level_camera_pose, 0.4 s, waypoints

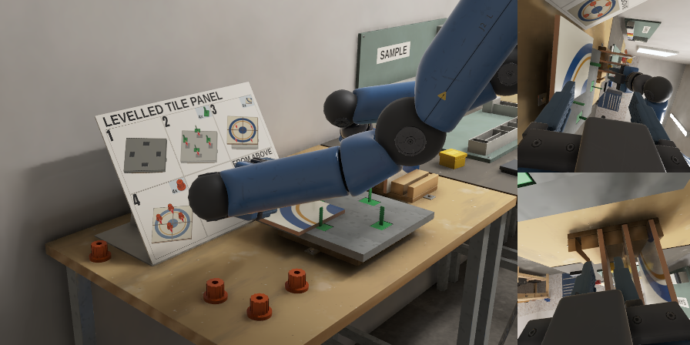R 277 482 1382, 48 71 52, -74 0 68, 28. L 26 438 1120, 45 26 86, 18 -96 19, 78. Base. Camera 579, 0 34 94, 100 0 0
R569621595548571552426500568028 L507609530545526586518404519078 B500500500

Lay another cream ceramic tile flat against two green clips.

R569621596548571552426500568028 L507609530545524586518403518078
